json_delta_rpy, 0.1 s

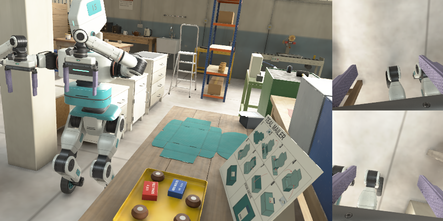R 386 -214 145, 0 0 -100, 0 -100 0, 128. L 453 139 211, 0 0 -100, 0 -100 0, 128. Base. Camera 1662 700 579, -94 -11 -32, -15 99 9

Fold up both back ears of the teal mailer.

{"base": {"forward": 16.1, "left": 0.1, "turn_left": 1.5}}
